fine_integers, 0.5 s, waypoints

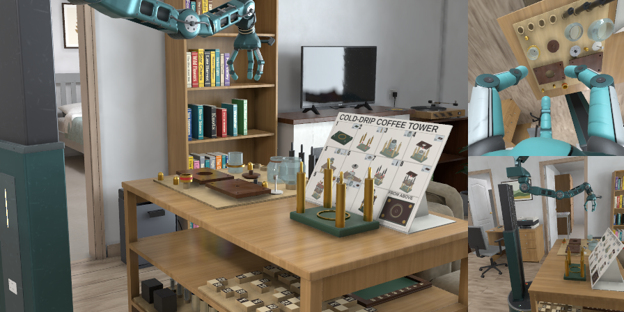R 724 10 1191, -1 0 -100, -85 -52 1, 70, tips 0 -43 153, 38 22 153, -37 22 152. Base. Camera -770 -1429 1273, 69 70 -18, 71 -70 -1
72374,1015,119145,27395,-15301,-63,7003,0,-4310,15269,3785,2185,15287,-3736,2157,15238,0,0,0

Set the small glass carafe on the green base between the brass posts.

72375,1194,119134,27388,-15296,-39,7026,0,-4319,15267,3799,2185,15281,-3769,2183,15232,862,-81,-1807
